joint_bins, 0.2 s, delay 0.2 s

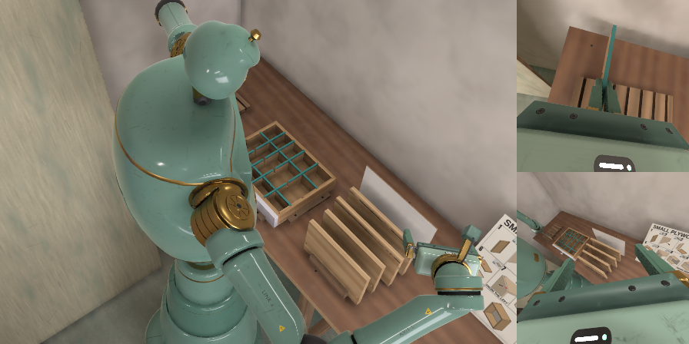R joints 54 69 -27 92 -88 98 -78, 458 -334 570, 28 79 -55, 94 -34 -1, 110. L joints -39 76 -34 97 45 -75 11, 13 614 94, -30 58 -76, 88 47 1, 5. Torso joints 529. Base. Camera -49 -840 1566, 14 59 -80, 98 -18 4

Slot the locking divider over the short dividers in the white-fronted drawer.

128 128 128 128 128 128 128 255 124 135 126 142 115 123 135 0 128 128 128 128
